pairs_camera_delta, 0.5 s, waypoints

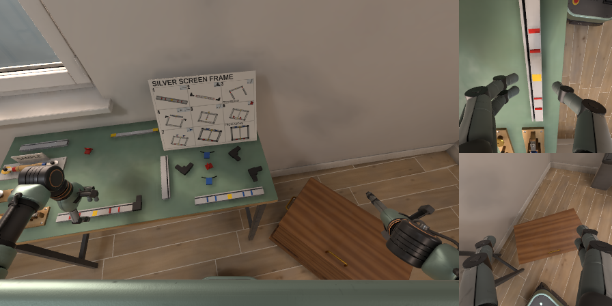R 485 185 656, 46 0 89, 63 71 -33, 126, tips 0 -75 146, 12 74 147, -12 74 147. L -492 194 765, -2 54 84, 5 84 -54, 54, tips 0 36 146, 12 -35 147, -12 -35 147. Base. Head 0 56. Camera 801, 0 -56 -83

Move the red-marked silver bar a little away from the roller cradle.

R: position x=+0 y=+0 z=+0 rotation rx=+0.0 ry=+0.1 rz=+0.0 thumb thumb_x=+0 thumb_y=+0 thumb_z=+0 index index_x=+0 index_y=+0 index_z=+0 middle middle_x=+0 middle_y=+0 middle_z=+0 | L: position x=+0 y=+3 z=+9 rotation rx=-2.2 ry=-2.4 rz=-6.1 grip=-1 thumb thumb_x=+0 thumb_y=+0 thumb_z=+0 index index_x=+0 index_y=+0 index_z=+0 middle middle_x=+0 middle_y=+0 middle_z=+0 | base forward=+0 left=+0 turn_left=+0.0
